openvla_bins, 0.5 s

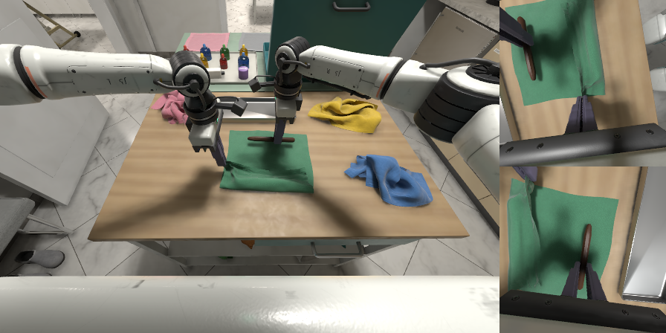R 94 -97 623, 0 57 82, 5 -82 57, 16. L -83 -17 541, 10 57 82, -7 82 -56, 2. Base. Head 0 55. Camera 1311, 0 -57 -82

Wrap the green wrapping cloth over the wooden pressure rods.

122 136 114 128 128 128 1 127 135 97 128 148 114 11 128 128 128 128 128
